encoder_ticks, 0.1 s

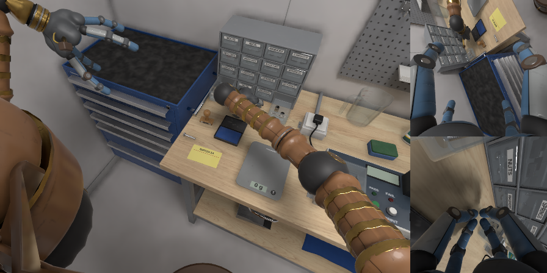R joints -14 58 -70 51 9 -81 135, 860 155 914, 64 -27 -72, 19 -85 49, 13, tips 0 -15 178, 17 0 178, 0 17 179, -18 1 179. L joints 89 53 -44 113 92 -106 23, 537 561 1257, 50 -46 -73, -87 -30 -40, 195, tips 0 110 179, 110 0 179, 0 -110 179, -110 0 179. Torso joints 432. Camera 103 37 1668, 54 26 -80, 43 -90 0
1893,2712,1254,2630,2150,1122,3585,13,0,-15,178,17,0,178,0,17,179,-18,1,179,3062,2656,1547,3329,3094,844,2307,195,0,110,179,110,0,179,0,-110,179,-110,0,179,432

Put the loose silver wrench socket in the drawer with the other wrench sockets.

1892,2710,1255,2631,2151,1118,3585,14,0,-16,179,17,0,178,0,17,179,-23,-6,181,3062,2656,1547,3329,3093,844,2307,195,0,110,179,110,0,179,0,-110,179,-110,0,179,431
